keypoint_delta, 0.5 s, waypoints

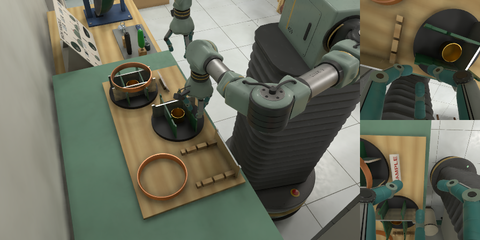R 11 692 982, 0 100 0, 99 0 -13, 68, tips 0 -42 147, 36 21 147, -36 21 147. L 64 734 685, -1 100 0, -93 -1 37, 31, tips 0 24 147, 20 -12 146, -20 -12 147. Base. Camera 873, 0 76 65, 100 -1 0

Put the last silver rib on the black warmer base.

R500500500496501500505501499t500499500i501500500m500500500 L591517401496501466509499531t500500500i500500500m500500500 B500500500
